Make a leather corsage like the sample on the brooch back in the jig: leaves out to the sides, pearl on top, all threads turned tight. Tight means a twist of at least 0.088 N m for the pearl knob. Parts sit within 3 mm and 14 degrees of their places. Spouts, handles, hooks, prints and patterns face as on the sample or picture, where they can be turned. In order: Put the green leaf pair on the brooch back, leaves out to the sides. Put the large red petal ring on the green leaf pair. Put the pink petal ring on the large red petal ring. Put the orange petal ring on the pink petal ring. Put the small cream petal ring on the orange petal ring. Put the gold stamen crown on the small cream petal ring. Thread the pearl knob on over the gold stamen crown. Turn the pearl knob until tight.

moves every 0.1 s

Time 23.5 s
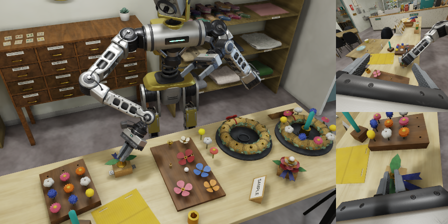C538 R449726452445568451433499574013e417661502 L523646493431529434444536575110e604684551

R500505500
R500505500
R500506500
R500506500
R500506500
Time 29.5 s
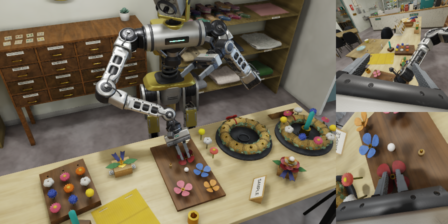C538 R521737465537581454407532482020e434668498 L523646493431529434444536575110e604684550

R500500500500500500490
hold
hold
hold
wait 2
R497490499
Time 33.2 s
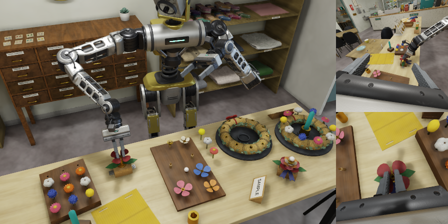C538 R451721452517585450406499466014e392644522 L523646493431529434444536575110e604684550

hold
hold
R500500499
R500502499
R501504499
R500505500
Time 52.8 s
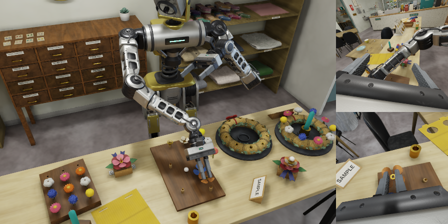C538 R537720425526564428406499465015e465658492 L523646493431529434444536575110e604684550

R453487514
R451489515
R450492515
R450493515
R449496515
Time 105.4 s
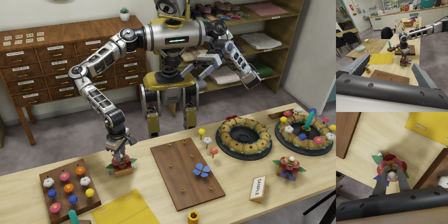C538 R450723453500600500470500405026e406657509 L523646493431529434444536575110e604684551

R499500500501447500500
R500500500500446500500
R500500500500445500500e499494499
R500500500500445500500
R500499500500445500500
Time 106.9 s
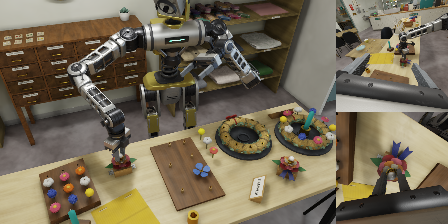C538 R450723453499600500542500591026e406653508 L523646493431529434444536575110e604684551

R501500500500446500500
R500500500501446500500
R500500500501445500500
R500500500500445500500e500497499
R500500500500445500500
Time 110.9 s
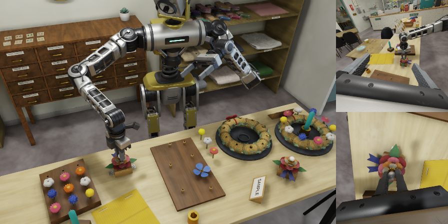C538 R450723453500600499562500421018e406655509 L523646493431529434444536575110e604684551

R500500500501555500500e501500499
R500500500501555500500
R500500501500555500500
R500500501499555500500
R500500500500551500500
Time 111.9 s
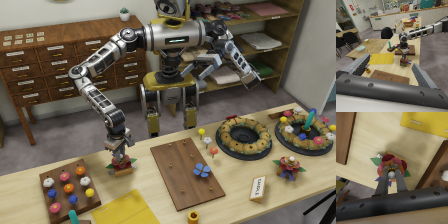C538 R450723453500600500449500414018e406657509 L523646493431529434444537575110e604684551

R500500500500500500508
hold
hold
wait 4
R500500500501478500500
R500500500501455500500e500496499
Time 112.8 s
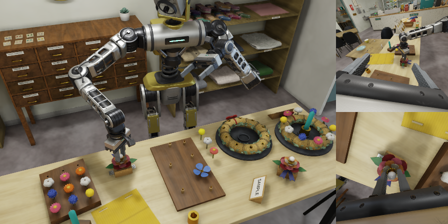C538 R450723453500600500460500408026e406657509 L523646493431529434444536575110e604684551

R500500500500445500500
R500500500500445500500
R500500500500445500500
R500500500500445500500e499494499
R500500500500444500500
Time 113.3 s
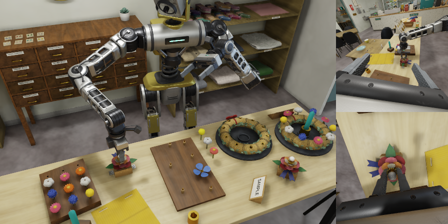C538 R450723453499600500556500417026e406655508 L523646493431529434444536575110e604684551

R500500500501444500500
R500500500501445500500
R500500500500445500500
R500500500500445500500
R500500500501445500500
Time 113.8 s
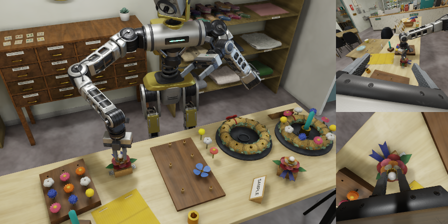C538 R450723453499600500600501504026e406655508 L523646493431529434444536575110e604684551

R500500500501444500500e501496498
R500500500500448500500
R500499500500467500500
R500500500
hold
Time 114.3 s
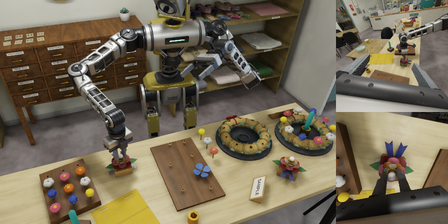C538 R450723453499600500574500568026e406654508 L523646493431529434444537575110e604684551

R500500500500500500496
R500500500
R500500500500500500496
R500500500500500500496
R500500500500500500496
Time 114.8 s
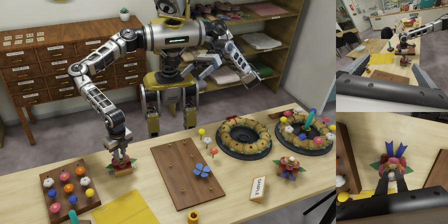C538 R450723453499600500573501568019e406654508 L523646493431529434444536575110e604684551

hold
R500500500500504500496
R500500500500523500500
R500500500500543500500
R500500500500553500500
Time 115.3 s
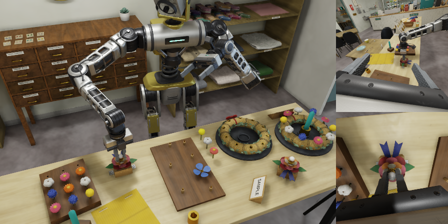C538 R450723453499600500591501541019e406654508 L523646493431529434444536575110e604684551

R500500500499555500500e499498500
R500500500499556500500
R500500500499556500500
R500500500500555500500
R500500500500555500500
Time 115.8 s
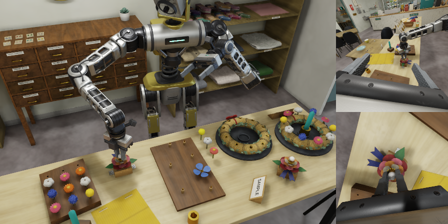C538 R450723453499600500583500444019e406655508 L523646493431529434444536575110e604684551

R499500500500556500500
R499500500500556500500
R499500500500555500500e500500500
R500500500500555501500
R500500500500556501500
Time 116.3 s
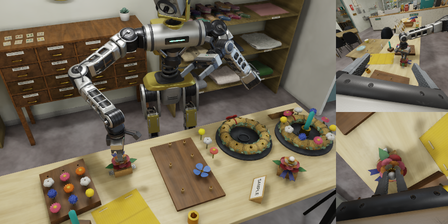C538 R450723453500600500496500400019e406656509 L523646493431529434444536575110e604684551

R500500500500552501500
R499500500500533500500
hold
hold
R500500501500500501500
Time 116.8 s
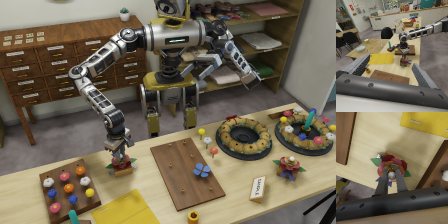C538 R450723453500600500449500414019e406657509 L523646493431529434444536575110e604684551

hold
hold
R499500500500500500510
R499500500500500500508
hold
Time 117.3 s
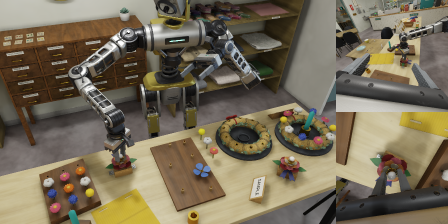C538 R450723453500600500449500414027e406657509 L523646493431529434444536575110e604684551

hold
R501500500
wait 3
R500500500500477500500e500497499
R500500500500455500500
R500500500500446500500
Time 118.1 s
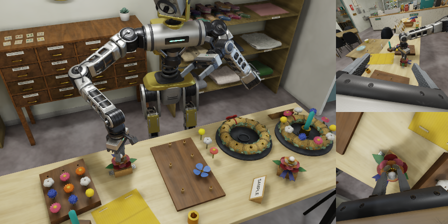C538 R450723453500600500478500402027e406657509 L523646493431529434444536575110e604684551

R500500500501445500500
R500500500501444500500e500494498
R500500500500444500500
R500500500500445500500
R500500500500445500500
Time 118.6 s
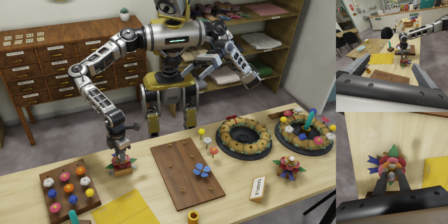C538 R450723453499600500571500430027e406655508 L523646493431529434444536575110e604684551

R500500500501444500500
R500500500501444500500
R500500500500445500500
R500500500500445500500e499496500
R500500500500445500500
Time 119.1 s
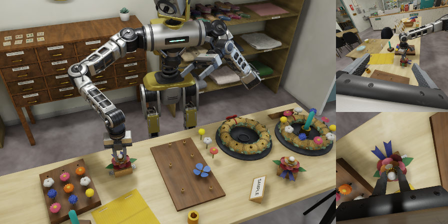C538 R450723453499600500597501524027e406654508 L523646493431529434444537575110e604684551

R500500500501445500500
R500500500501444500500
R500500500500444500500e500496499
R500500500500445500500
R500500500500445500500
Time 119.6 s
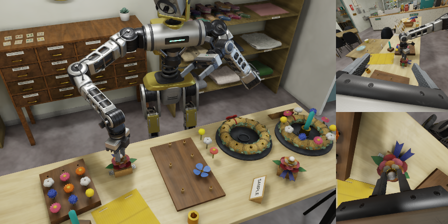C538 R450723453499600500531500595027e406653508 L523646493431529434444536575110e604684551

R500500500501444500500
R500500500501444500500
R500500500500445500500e500497499
R500500500500445499500
R500500500500445500500
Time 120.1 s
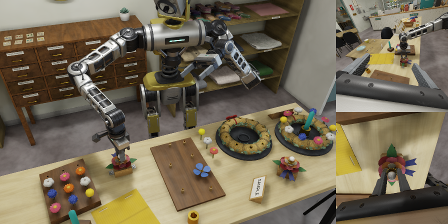C538 R450723453500600500435500576027e406652508 L523646493431529434444536575110e604684551

R500500499500444500500
R500500500500444500500
R500500500501445500500e500496499
R500500500501445500500
R501499500500448500500
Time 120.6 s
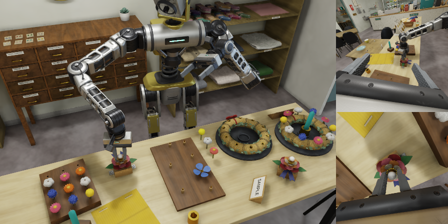C538 R450723453499600500401499485027e406651507 L523646493431529434444537575110e604684551

R500500500500467500500
R500500500500488500500
R500500500
R500500500500500500496
hold
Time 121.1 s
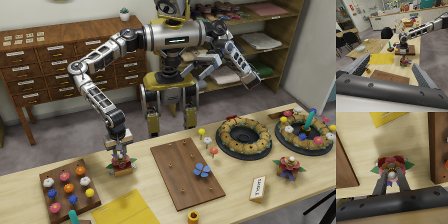C538 R450723453499600500410499457023e406651507 L523646493431529434444536575110e604684551

R500500500500500500496
hold
R500500500500500500496
hold
R500500500500504500496
R500500500500523500505
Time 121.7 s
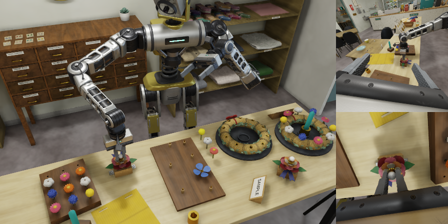C538 R450723453499600500409499458019e406651507 L523646493431529434444536575110e604684551

R500500500500543500500
R500500500500553500500e500499500
R500500500500555500500
R500500500500555500500
R500500500499555500500
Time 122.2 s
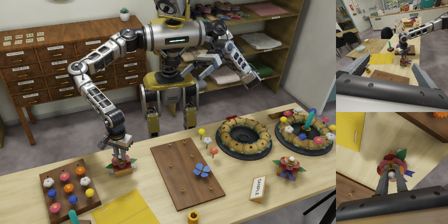C538 R450723453500600500411500546019e406652507 L523646493431529434444536575110e604684551

R500500500499556501500
R500500500500556500500e500499500
R500500500500555500500
R499500500500555500500
R500500500500556500500
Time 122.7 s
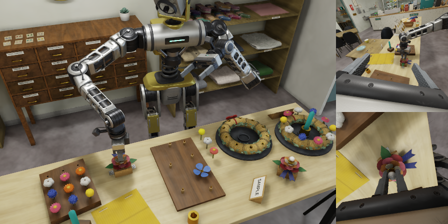C538 R450723453500600500492500600019e406653508 L523646493431529434444536575110e604684551

R500500500500556500500
R500500500500555501500
R500500501500555501500e500499500
R499500501500556500500
R499501500500556500500
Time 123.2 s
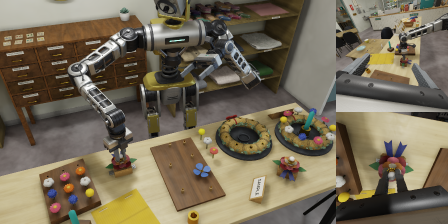C538 R450723453500600500581500559019e406654508 L523646493431529434444536575110e604684551

R500501500500556500500
R500500501500555500500
R500500501500555500500e500501500
R500500500500555500500
R500500500500556500500
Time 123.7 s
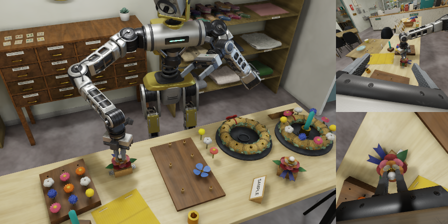C538 R450723453500600500593500462019e406655508 L523646493431529434444536575110e604684551

R500500501500556500500e500501500
R500500501500556500500
R500500501501555500500
R500500501501555500500
R500500501500556500500e500500500
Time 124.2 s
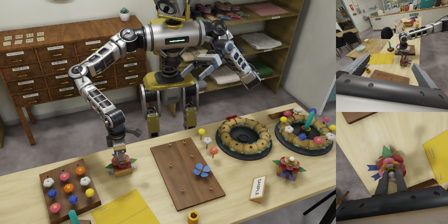C538 R450724453499600500517500401019e406656509 L523646493431529434444536575110e604684551

R500500501500556500500
R500500501500552500500
R500500500500533500500
R499500500500513500500
hold
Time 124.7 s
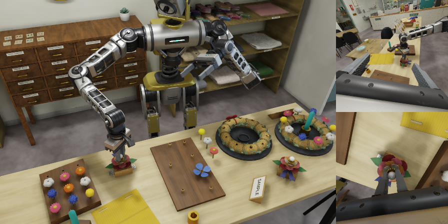C538 R450723453500600500450500414018e406657509 L523646493431529434444536575110e604684551

hold
R500500500500501500510
R500500500500501500508
hold
R500500500
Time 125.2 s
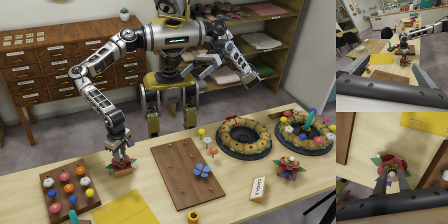C538 R450724453500600500449500414026e406657509 L523646493431529434444536575110e604684551

hold
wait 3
R500493500500500500523
R500484500
R499474502
R498469505
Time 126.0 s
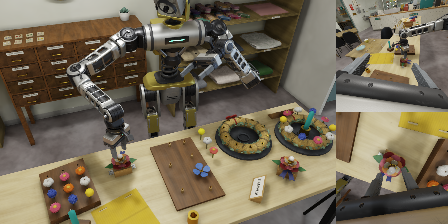C538 R450716454500600500449500414049e405655509 L523646493431529434444536575110e604684551

R495469515
R491472524
R488479530
R489484529
R492490523
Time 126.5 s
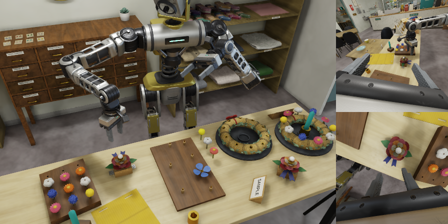C538 R445703467500600499448499414049e395649518 L523646493431529434444537575110e604684551

R495494515
R497497508
hold
hold
hold
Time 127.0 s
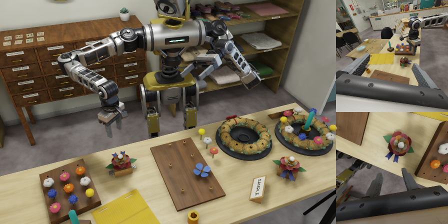C538 R444702470500600500448500414049e393648521 L523646493431529434444536575110e604684551

hold
hold
hold
hold
hold
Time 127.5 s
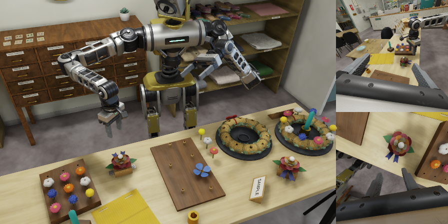C538 R444702470500600500448500414049e393648521 L523646493431529434444536575110e604684551

done
